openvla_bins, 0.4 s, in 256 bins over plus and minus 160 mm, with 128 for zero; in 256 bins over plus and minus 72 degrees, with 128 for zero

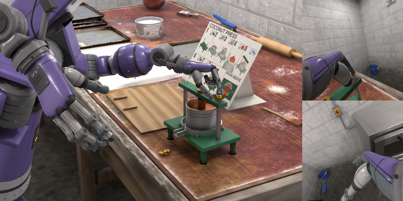R -79 20 847, 75 43 51, 11 68 -73, 96, tips 15 -12 123, 21 106 124, 4 106 125, -13 107 122. L 207 -23 1641, 42 90 -9, -88 43 21, 5, tips 17 -31 125, 16 -58 124, 7 -45 63, -10 -43 56. Base. Camera 1678, -3 -92 -40

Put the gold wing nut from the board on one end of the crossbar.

128 128 128 128 128 128 255 128 128 128 128 128 128 128 128 128 128 128 128 129 116 122 132 133 130 19 128 131 128 127 125 128 128 128 129 128 128 130 128 128 128
